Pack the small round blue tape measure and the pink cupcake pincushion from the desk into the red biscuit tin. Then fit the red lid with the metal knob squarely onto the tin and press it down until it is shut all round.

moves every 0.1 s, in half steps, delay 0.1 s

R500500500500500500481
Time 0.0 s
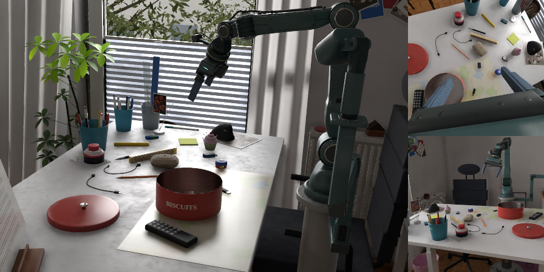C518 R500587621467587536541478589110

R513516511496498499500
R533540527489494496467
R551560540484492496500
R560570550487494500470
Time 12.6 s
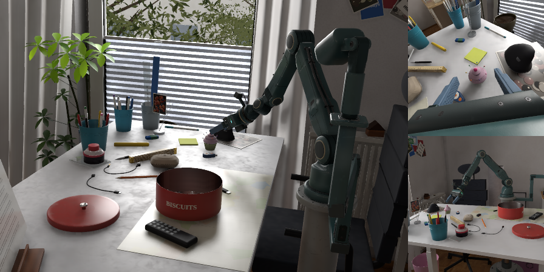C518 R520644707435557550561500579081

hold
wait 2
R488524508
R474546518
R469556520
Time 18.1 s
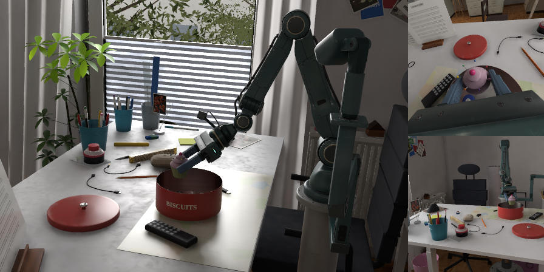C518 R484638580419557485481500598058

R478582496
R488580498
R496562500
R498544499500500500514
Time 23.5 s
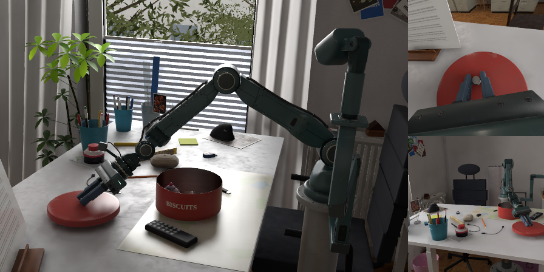C518 R421652560426557464456500590020

R541418534500496500500
R555428546500494500500
R569444555500494500500
R576460560500494500500
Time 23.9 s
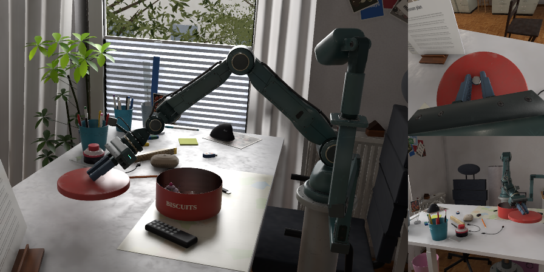C518 R428637567427557463454500589020

R578474565500494500500
R579482568500494500500
R582490567500494500500
R584496567
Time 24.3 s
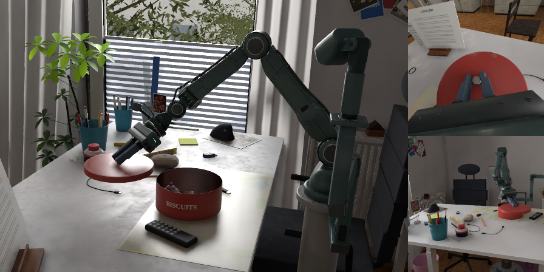C518 R447630582429557459450500587020

R583500569500496500500
R581500569
R581500569
R576502565
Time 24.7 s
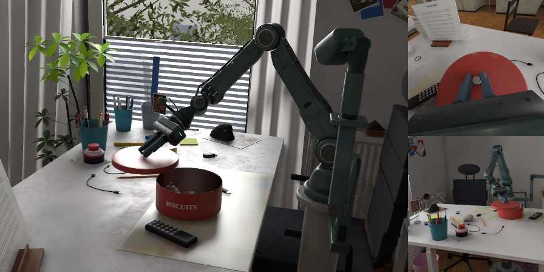C518 R464630596429557458448499586020

R565502556
R550502542
R530502524
hold
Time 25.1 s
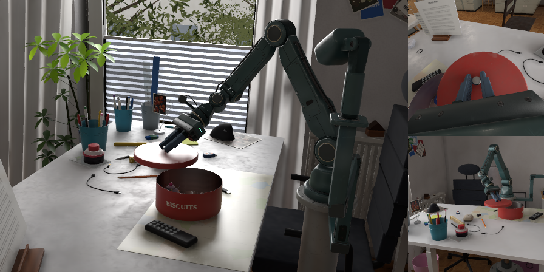C518 R476630606430557458448500586020

hold
hold
hold
R516500474498502499500
R535502445
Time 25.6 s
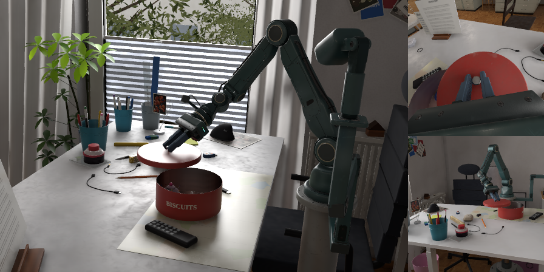C518 R477630606430557458448500586020

R550504423500502500500
R555506414
R556506412
R553508421500498500500
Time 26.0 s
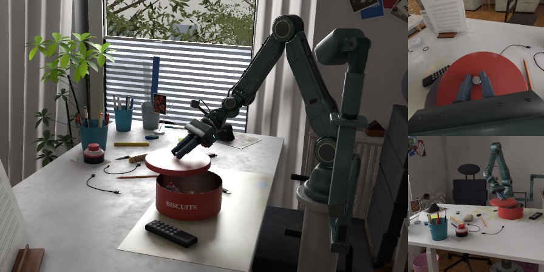C518 R486631592429557459450500586020

R538520444
R519532471
R505534491
R501528496
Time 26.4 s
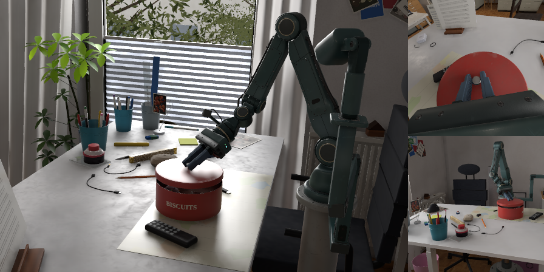C518 R493635581429557458449500586020

R500524500
R500522500
R499514502
hold
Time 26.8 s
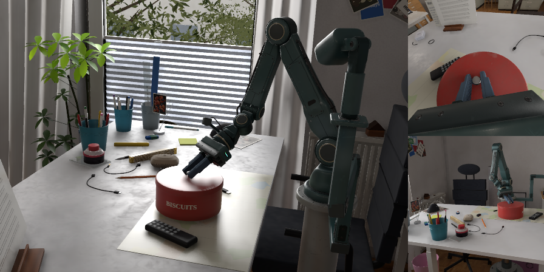C518 R494641580429557458449500586020

hold
R500506500
R500512500
R500516500
R499518502
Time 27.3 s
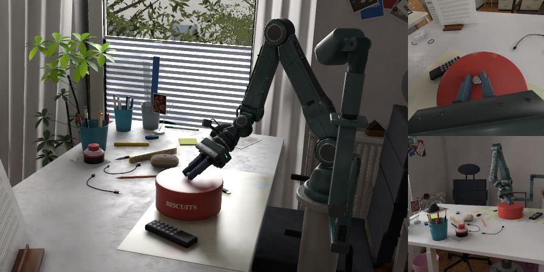C518 R494641580429556458449500586020

R499520502501500496500
hold
hold
R499512502
R499506502502500494510
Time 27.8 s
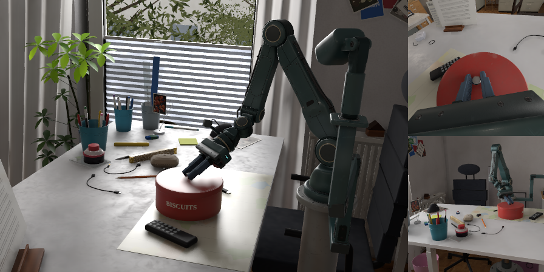C518 R494641580429556457449500586020

R499504502501500496508
hold
R500504500
hold
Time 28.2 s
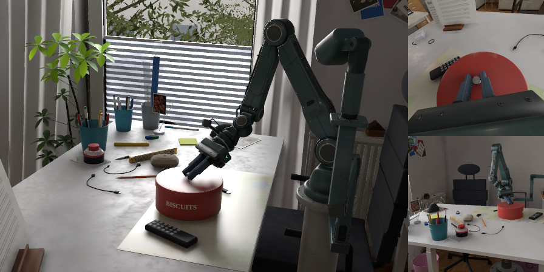C518 R494642580430557458449500586030

hold
R504498501
R514480507
R526456516500500500513
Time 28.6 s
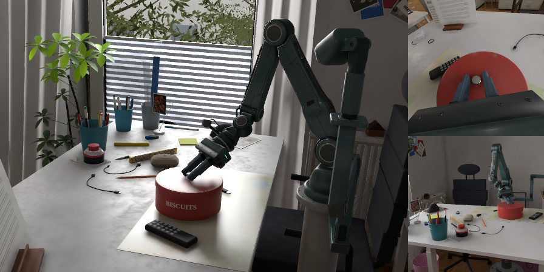C518 R494641581430557458449500586028

R535434521
R538422523500500500532
R537418520
R534420519500500500523
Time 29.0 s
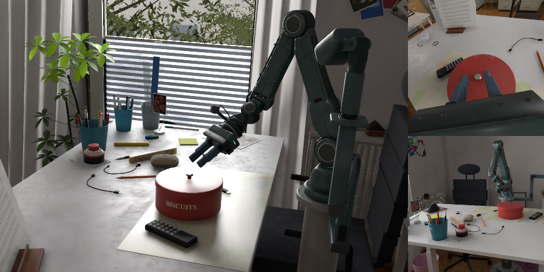C518 R500630584430557458449500586047

R526432516
R520448514
R511474506
R504492501
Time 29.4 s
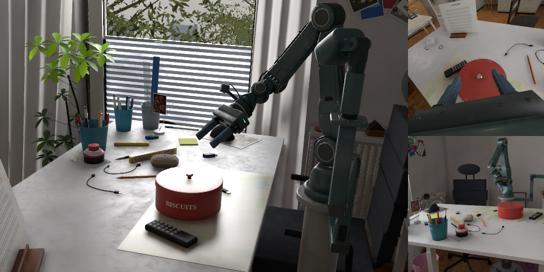C518 R506615588430557458449500586070

hold
hold
hold
hold
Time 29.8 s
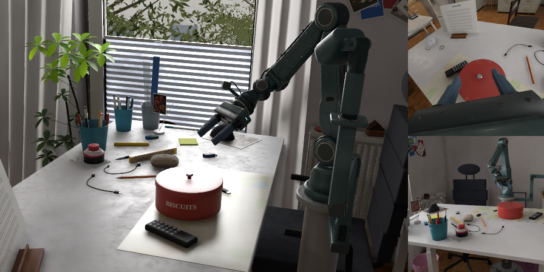C518 R507614588430557458449500586070

hold
hold
hold
hold
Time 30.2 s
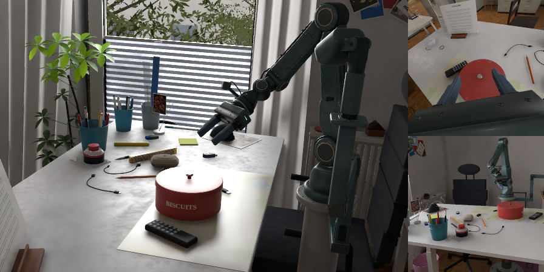C518 R506614588430557458449500586070

done
